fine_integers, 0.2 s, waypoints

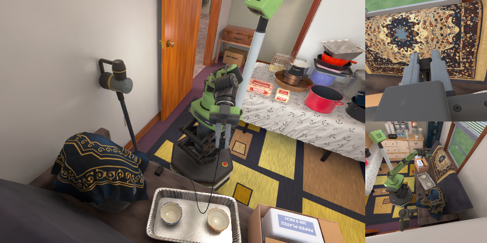R 553 457 690, 69 59 -43, 60 -79 -13, 17. Camera 957 677 1133, -54 -54 -64, -75 66 7
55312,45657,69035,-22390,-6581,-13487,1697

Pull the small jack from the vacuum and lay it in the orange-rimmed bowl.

55288,45673,67018,-22393,-6592,-13485,0
